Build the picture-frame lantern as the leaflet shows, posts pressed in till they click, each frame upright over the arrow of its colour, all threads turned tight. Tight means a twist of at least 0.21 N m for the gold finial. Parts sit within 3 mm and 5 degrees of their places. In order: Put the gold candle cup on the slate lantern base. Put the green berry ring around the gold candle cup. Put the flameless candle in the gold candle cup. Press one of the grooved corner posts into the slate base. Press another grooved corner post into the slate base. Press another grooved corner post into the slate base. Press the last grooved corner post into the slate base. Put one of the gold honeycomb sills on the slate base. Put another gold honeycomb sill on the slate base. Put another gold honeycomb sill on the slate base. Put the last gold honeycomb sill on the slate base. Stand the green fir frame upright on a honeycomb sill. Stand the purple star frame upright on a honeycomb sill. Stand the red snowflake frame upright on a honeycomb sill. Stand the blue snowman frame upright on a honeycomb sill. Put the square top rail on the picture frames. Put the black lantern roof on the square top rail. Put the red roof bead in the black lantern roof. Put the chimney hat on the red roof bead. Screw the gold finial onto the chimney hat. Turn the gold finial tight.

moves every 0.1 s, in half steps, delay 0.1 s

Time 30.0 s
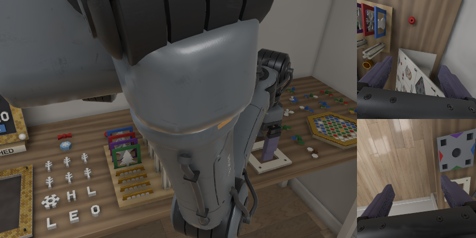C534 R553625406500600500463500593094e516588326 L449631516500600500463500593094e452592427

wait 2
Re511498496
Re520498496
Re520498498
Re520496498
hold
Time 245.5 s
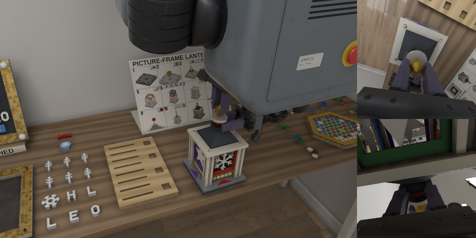C534 R535637450408500460540500408036e656581481 L535625450500600500463500593029e470522457

L500500500500608500500
L500500500500608500500e516476499
L500500500500608500500
L500500500500608500500
L500500500500608500500
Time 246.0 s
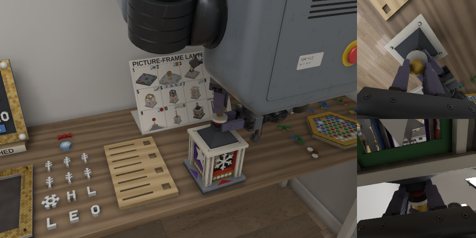C534 R535637450408500460540500408036e656581481 L535625450500600500561500579029e473516457

L500500500500608500500e516474497
L500500500500608500500
L500500500500608500500
L500500500500608500500e513476496
L500500500500606500500
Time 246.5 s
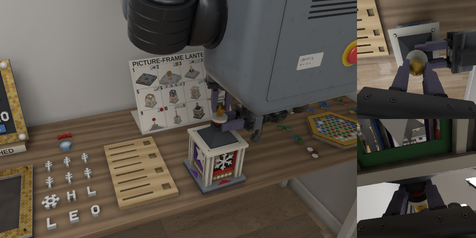C534 R535637450408500460540500408036e656581481 L535625450500600500600500498029e476511456

L500500500500606500500
L500500500500608500500e517476495
L500500500500608500500
L500500500500608500500
L500500500500608500500e519476494
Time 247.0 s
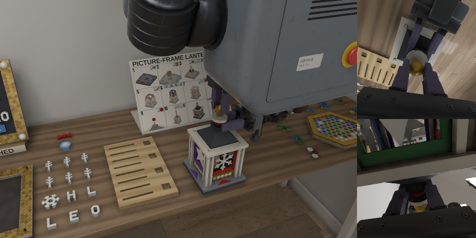C534 R535637450408500460540500408036e656582481 L535625450500600500540500408029e482504455

L500500500500608500500
L500500500500608500500
L500500500500608500500
L500500500500608500500e502496499
L500500500500608500500
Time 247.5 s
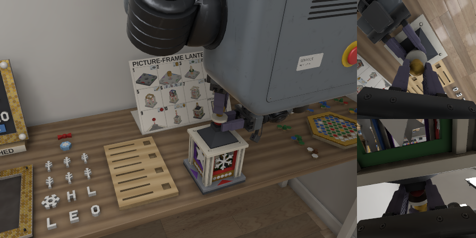C534 R535637450408500460540500408036e656581481 L535625450500600500442500419029e486499454

L500500500500606500500
L500500500500608500500
L500500500500608500500
L500500500500578500500
L500500500500534500500
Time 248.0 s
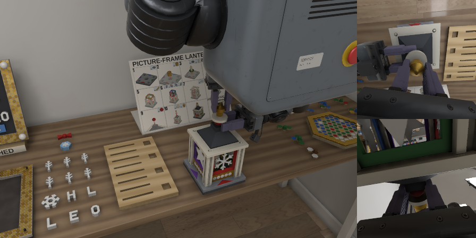C534 R535637450408500460540500408036e656581481 L535625450500600500400500499029e490495452

hold
hold
L500500500500500500510
hold
hold
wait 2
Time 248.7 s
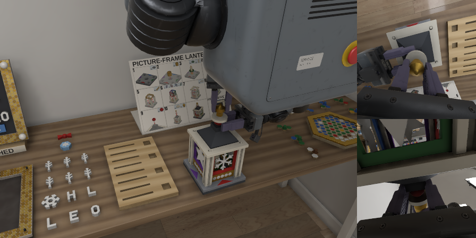C534 R535637450408500460540500408036e656581481 L535625450500600500400500503039e490495452

hold
L500500500500488500500
R499500498 L502500499500448500500
L502500499500412500500e487514506
L500500500500396500500
